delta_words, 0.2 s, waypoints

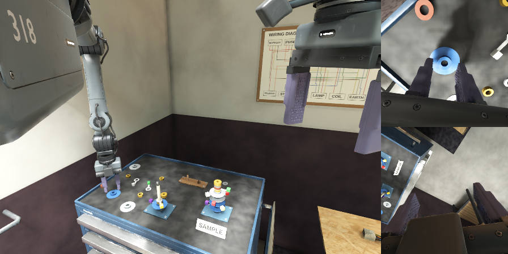R 171 88 244, 0 100 0, 31 0 -95, 94. L -341 505 713, 0 100 0, 94 0 34, 39. Base. Camera 542, -1 33 94, 100 3 0

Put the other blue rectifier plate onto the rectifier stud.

R right 0 L down 15 tipaway 0 close 4 B500500500
